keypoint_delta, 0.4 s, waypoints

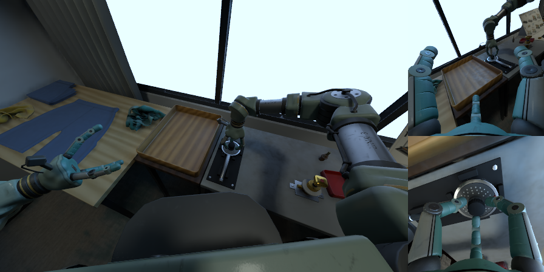R 145 562 434, 0 100 0, 93 0 37, 41, tips 0 -28 146, 24 14 147, -25 14 147. L -281 343 233, 79 7 62, 61 -28 -74, 142, tips 0 82 147, 71 -41 147, -71 -41 147. Base. Camera 616, 0 75 66, 100 0 0

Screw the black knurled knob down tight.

R500501500524500509477500491t500509501i492496500m508495500 L500500500500500500500500500 B500500500
